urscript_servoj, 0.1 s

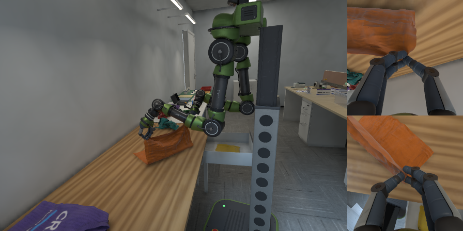R joints -8 -16 126 47 -93 72, 420 -71 957, 45 22 -87, 41 -91 -1, 0, tips 0 -5 146, 12 4 147, -12 1 146. L joints 1 1 111 -27 -75 -113, 569 256 957, 34 -15 -93, 47 88 3, 0, tips 0 3 145, 12 -5 146, -12 -4 146. Torso joints 699. Base. Camera -142 1185 1411, 45 -85 -27, -89 -45 -6
servoj([-0.1379, -0.2751, 2.1922, 0.8248, -1.6229, 1.2636]) # right
rq_move(255) # right
set_thumb([0.000, -0.005, 0.146]) # right
set_index([0.012, 0.004, 0.147]) # right
set_middle([-0.012, 0.001, 0.146]) # right
servoj([0.0163, 0.0261, 1.9390, -0.4767, -1.3068, -1.9789]) # left
rq_move(255) # left
set_thumb([0.000, 0.003, 0.145]) # left
set_index([0.012, -0.005, 0.146]) # left
set_middle([-0.012, -0.004, 0.146]) # left
set_torso([0.699])
set_base([0.000, 0.000, 0.0000])

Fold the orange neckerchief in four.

servoj([-0.0793, -0.1605, 2.0892, 0.8271, -1.7177, 1.2490]) # right
set_thumb([0.000, 0.019, 0.131]) # right
set_index([0.012, -0.016, 0.136]) # right
set_middle([-0.012, -0.017, 0.136]) # right
servoj([-0.0388, 0.1368, 1.7978, -0.5319, -1.3537, -1.9346]) # left
set_thumb([0.000, -0.019, 0.131]) # left
set_index([0.012, 0.011, 0.138]) # left
set_middle([-0.012, 0.012, 0.137]) # left
set_base([0.000, 0.000, 0.0002])
